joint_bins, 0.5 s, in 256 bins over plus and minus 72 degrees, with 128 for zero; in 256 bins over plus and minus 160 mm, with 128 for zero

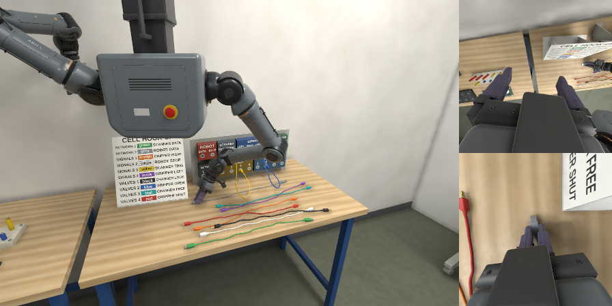R joints 12 40 -61 103 -56 -25 4, 200 -74 19, -21 48 -85, 92 40 0, 15. L joints 38 137 -11 135 -77 47 123, 243 438 572, 10 -1 -99, 2 -100 2, 94. Torso joints 589. Base. Camera -850 -263 714, 93 2 -38, 2 -100 0

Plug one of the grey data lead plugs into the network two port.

108 159 138 157 147 132 139 1 128 128 128 128 128 128 128 255 128 128 128 128
